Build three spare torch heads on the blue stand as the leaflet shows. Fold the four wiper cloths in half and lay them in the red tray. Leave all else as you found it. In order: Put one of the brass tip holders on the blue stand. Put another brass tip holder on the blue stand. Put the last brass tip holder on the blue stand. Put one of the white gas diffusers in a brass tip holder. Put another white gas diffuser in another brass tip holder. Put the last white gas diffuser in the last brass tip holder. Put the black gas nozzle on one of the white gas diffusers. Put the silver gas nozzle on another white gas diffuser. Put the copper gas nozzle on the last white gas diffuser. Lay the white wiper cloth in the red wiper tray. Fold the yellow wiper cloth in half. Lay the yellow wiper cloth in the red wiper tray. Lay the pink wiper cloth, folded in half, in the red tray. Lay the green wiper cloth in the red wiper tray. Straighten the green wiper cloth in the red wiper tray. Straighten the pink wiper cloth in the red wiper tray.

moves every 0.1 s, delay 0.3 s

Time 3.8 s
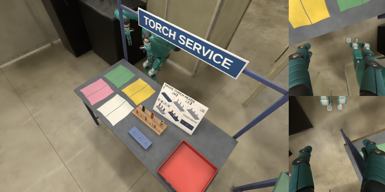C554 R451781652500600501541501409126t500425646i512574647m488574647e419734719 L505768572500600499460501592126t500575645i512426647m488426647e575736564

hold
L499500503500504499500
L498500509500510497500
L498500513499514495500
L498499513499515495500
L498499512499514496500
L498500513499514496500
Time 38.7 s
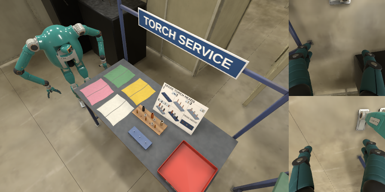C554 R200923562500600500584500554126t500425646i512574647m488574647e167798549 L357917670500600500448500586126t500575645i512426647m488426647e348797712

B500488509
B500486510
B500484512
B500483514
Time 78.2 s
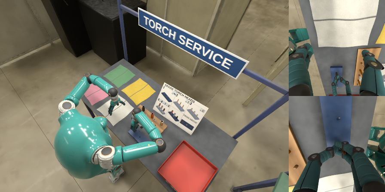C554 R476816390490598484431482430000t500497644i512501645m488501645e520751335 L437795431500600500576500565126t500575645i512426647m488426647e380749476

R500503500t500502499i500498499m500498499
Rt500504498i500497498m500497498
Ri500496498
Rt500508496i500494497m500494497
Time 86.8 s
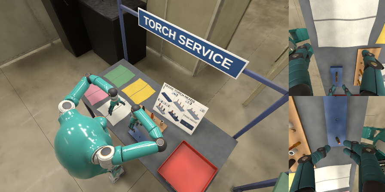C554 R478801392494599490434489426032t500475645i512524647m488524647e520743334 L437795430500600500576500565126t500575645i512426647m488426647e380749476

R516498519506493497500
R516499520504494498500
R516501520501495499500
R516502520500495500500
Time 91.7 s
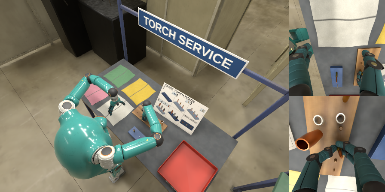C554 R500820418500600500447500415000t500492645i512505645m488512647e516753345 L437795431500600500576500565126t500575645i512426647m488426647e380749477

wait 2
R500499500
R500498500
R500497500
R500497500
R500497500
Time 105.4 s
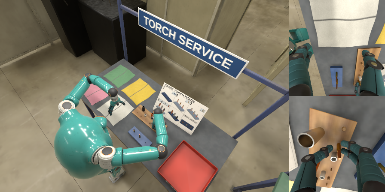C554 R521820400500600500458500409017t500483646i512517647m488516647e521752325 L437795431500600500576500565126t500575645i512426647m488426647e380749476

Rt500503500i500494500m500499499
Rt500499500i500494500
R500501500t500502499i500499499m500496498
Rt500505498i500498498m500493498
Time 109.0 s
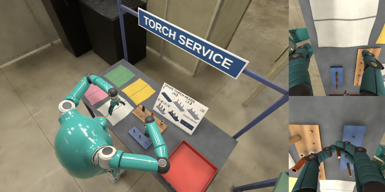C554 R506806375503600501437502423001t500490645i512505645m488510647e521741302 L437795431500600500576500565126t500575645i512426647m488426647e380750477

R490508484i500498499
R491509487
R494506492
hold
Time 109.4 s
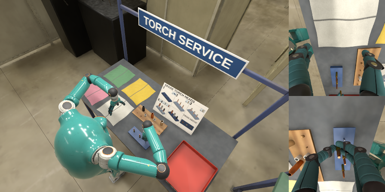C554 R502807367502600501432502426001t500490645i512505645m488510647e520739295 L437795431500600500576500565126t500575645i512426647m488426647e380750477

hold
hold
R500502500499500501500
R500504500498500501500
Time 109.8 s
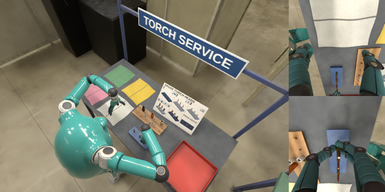C554 R499810364502600501432502426000t500490645i512504644m488510647e519739292 L437795431500600500576500565126t500575645i512426647m488426647e380750477

R499505500498500502500
R499505500498501502500
hold
hold
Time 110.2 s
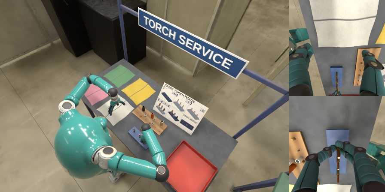C554 R499811364500600499432500426000t500490645i512504644m488510647e519740293 L437795431500600500576500565126t500575645i512426647m488426647e380749477

hold
R500502500
R501503500
R501504500
R500504500
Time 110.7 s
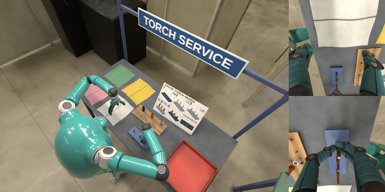C554 R499812363499600498432498427000t500490645i512504644m488510647e519741294 L437795430500600500576500565126t500575645i512426647m488426647e380749477

R500505500
R500505500
hold
hold
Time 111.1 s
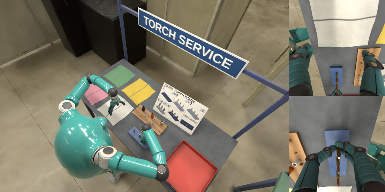C554 R499814363499600498432498427000t500490645i512504644m488510647e519742294 L437795431500600500576500565126t500575645i512426647m488426647e380749477

R500500500
hold
hold
R500502500
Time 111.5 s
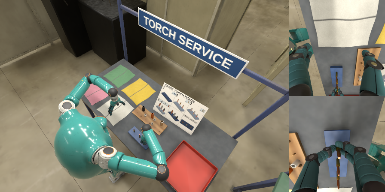C554 R499815363499600498432498427000t500490645i512504644m488510647e519743294 L437795431500600500576500565126t500575645i512426647m488426647e380749477

R500504500
R500505500e500499501
R500505500
R500505500
R500505500
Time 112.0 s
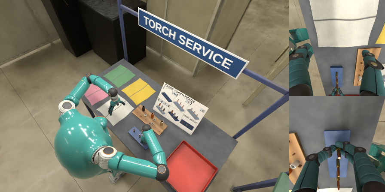C554 R499816363499600498432498427000t500490645i512504644m488510647e519743294 L437795431500600500576500565126t500575645i512426647m488426647e380749477

R500504500
R500503500
Ri500501500
R500502500
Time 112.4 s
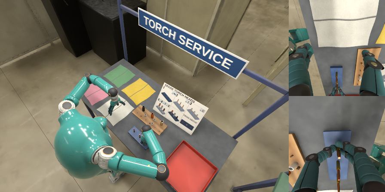C554 R499818364499600498432498427000t500490645i512504644m488510647e519743294 L437795431500600500576500565126t500575645i512426647m488426647e380749476

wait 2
R500501499t500503499m500496499
R500500499t500501500m500499500
Rt500499500m500501500
Rt500498500i500502500m500502500
Rt500497499i500504500m500503499
R500500500t500496500i500505501m500504500
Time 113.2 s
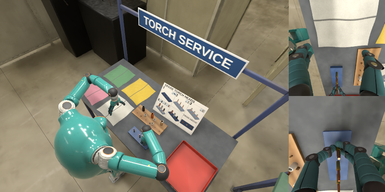C554 R499818364499600498432498427000t500490646i512504644m488510647e520744294 L437795431500600500576500565126t500575645i512426647m488426647e380749476

Rt500490500i500513502m500510500
Rt500492500i500512502m500508500
Ri500510502
Rt500498500
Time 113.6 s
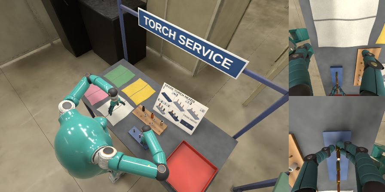C554 R499819363499600498432498427011t500484645i512510645m488515647e520744294 L437795430500600500576500565126t500575645i512426647m488426647e380749476

Ri500503500
Ri500502500
hold
hold
R500488500
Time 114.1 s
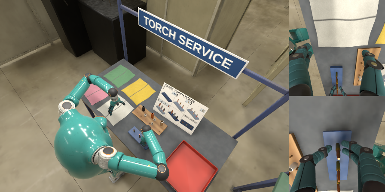C554 R499819363499600498432498427025t500479645i512520646m488521647e520744294 L437795431500600500576500565126t500575645i512426647m488426647e380749476

R500476500
R499471500
R499473500
R502476505500501500500
R505480512501503500500
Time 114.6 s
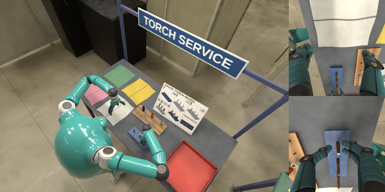C554 R499812363499600498432498427025t500479645i512520646m488521647e519739293 L437795431500600500576500565126t500575645i512426647m488426647e380749476

R508487519501504500500
R509493523501504500500
R510497525501504499500
R510498526501504499500
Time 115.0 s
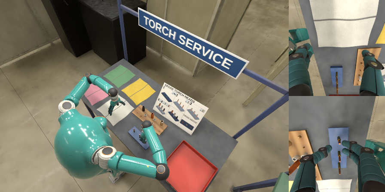C554 R500802367499600499430499429025t500479645i512520646m488521647e520737296 L437795430500600500576500565126t500575645i512426647m488426647e380749476

R509499527500504500500
R508500527500504500500
R508502526500505500500e502502524
R508502526501505500500
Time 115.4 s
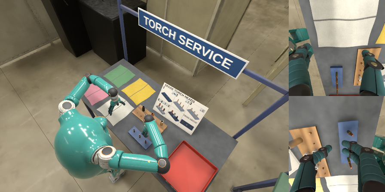C554 R505800378500600500425500433025t500479645i512520646m488521647e522740307 L437795431500600500576500565126t500575645i512426647m488426647e380749476

R508502527501504500500
R508502527500504499500
R508503527500505499500
R508504526500505500500
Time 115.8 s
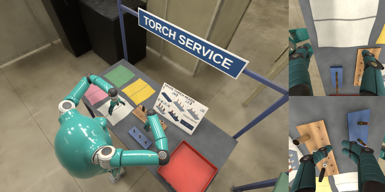C554 R508801390499600500421499439025t500479645i512520646m488521647e522741318 L437795431500600500576500565126t500575645i512426647m488426647e380749477

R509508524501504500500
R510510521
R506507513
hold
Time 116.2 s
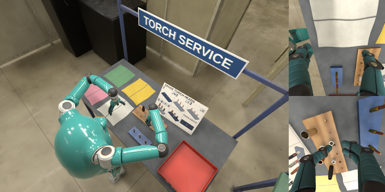C554 R512803402500600499417499444025t500479645i512520646m488521647e521744329 L437795431500600500576500565126t500575645i512426647m488426647e380749477

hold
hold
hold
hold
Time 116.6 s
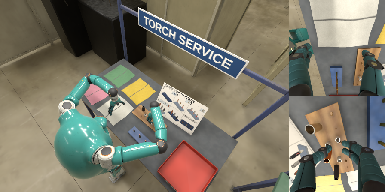C554 R514805407500600500416500445025t500479645i512520646m488521647e521745332 L437795431500600500576500565126t500575645i512426647m488426647e380749477

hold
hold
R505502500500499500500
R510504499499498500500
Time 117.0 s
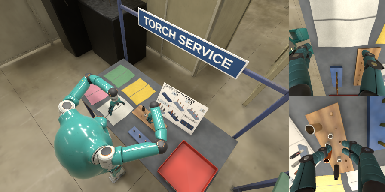C554 R514805407500600500416500445025t500479645i512520646m488521647e521745331 L437795431500600500576500565126t500575645i512426647m488426647e380749477

R511506499499497500500
R510507499500497500500
R506509500
R503511500500499500500
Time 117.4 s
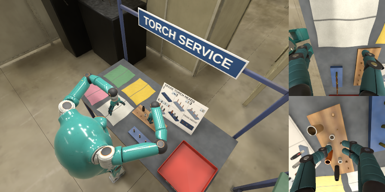C554 R516806406500600500417500444025t500479645i512520646m488521647e521746331 L437795431500600500576500565126t500575645i512426647m488426647e380749477

R500512500
R499512500
R500512500
R500512500
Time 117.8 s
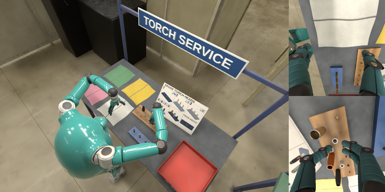C554 R519810406500600500419500441025t500479645i512520646m488521647e521748331 L437795431500600500576500565126t500575645i512426647m488426647e380749477

R500512500
R500512500
R500512500
R500511500
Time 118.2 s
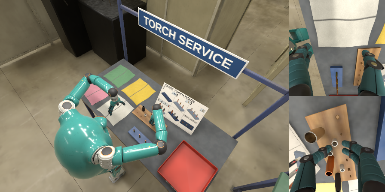C554 R519816406500600500419500441025t500479645i512520646m488521647e521751331 L437795431500600500576500565126t500575645i512426647m488426647e380749477

R500507500
hold
R500500500
R500500500
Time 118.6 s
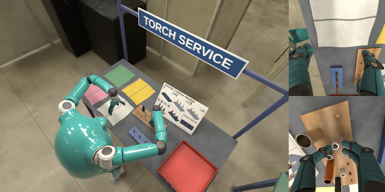C554 R519820406500600500419500441025t500478645i512520646m488521647e520753332 L437795431500600500576500565126t500575645i512426647m488426647e380749477

hold
R502500500500497500500
R503500500500495500500
R504500500500495500500
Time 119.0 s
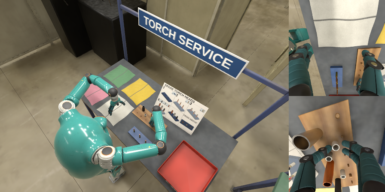C554 R519821406500600500419500441025t500478645i512520646m488521647e520753332 L437795431500600500576500565126t500575645i512426647m488426647e380749477

R504500500500495500500
R502500500500496500500
hold
hold
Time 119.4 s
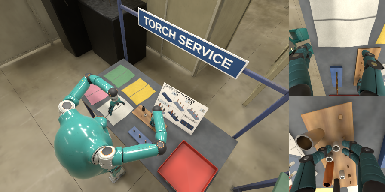C554 R521821406500600500423500436025t500478645i512520646m488521647e520753332 L437795431500600500576500565126t500575645i512426647m488426647e380749477

R501500501
R502500501t500504500i500496500m500495500
Rt500505500i500495500
Rt500505500m500495500
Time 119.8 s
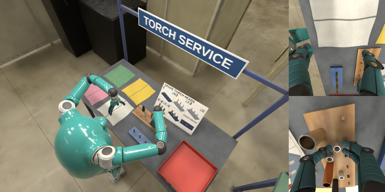C554 R521821406500600500425500434025t500478645i512520646m488521647e520753332 L437795431500600500576500565126t500575645i512426647m488426647e380749477

Rt500505500i500495500m500494500
Rt500501500i500499500m500498500
Rt500504498i500497499m500496498
Rt500507497i500496498m500494497
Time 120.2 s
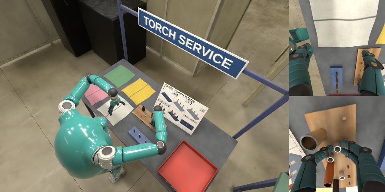C554 R521821406500600500425500434017t500483645i512516646m488517647e520753332 L437795431500600500576500565126t500575645i512426647m488426647e380749477

Rt500508497i500495498m500493497
hold
Rm500492497
hold
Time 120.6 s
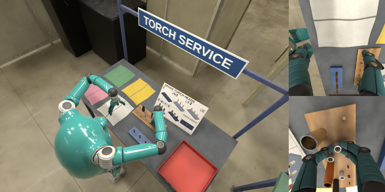C554 R521821406500600500425500434012t500485645i512512645m488515647e520753332 L437795431500600500576500565126t500575645i512426647m488426647e380749477

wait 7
R500498500
R500496500
R500494501
R500494501e501493500
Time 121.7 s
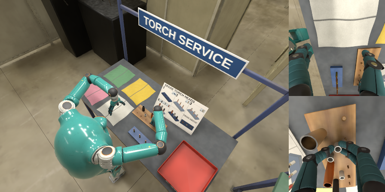C554 R521821406500600500425500434011t500486645i512512645m488515646e520753332 L437795431500600500576500565126t500575645i512426647m488426647e380749477

R500496500e501494499
hold
hold
hold
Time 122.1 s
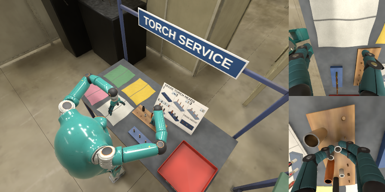C554 R521819407500600500425500434011t500486645i512512645m488515646e520752332 L437795430500600500576500565126t500575645i512426647m488426647e380749477

R500490499
R498480498
R496477495501499500500
R493481491501497501500
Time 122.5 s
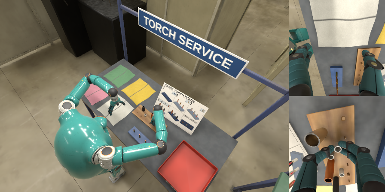C554 R521818406500600500425500434011t500486645i512512645m488515646e521751332 L437795431500600500576500565126t500575645i512426647m488426647e380749477

R491485486500496501500
R489488483500497501500
R489490482500497501500
R489491481
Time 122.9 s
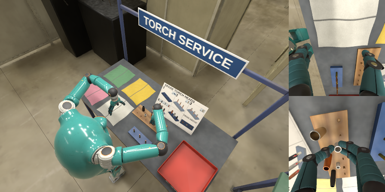C554 R519809403499600501427500432011t500486645i512512645m488515646e521747329 L437795431500600500576500565126t500575645i512426647m488426647e380749477

R490492480500499501500
R490493480
R491494480500500500500
R491494479
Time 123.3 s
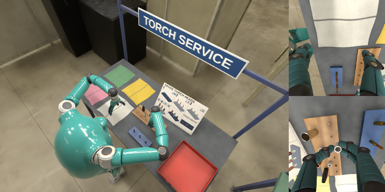C554 R514805395498600501429499429011t500486645i512512645m488515646e522744321 L437795431500600500576500565126t500575645i512426647m488426647e380750477

R492495479
R492495479
R492495479e497490480
R492496478
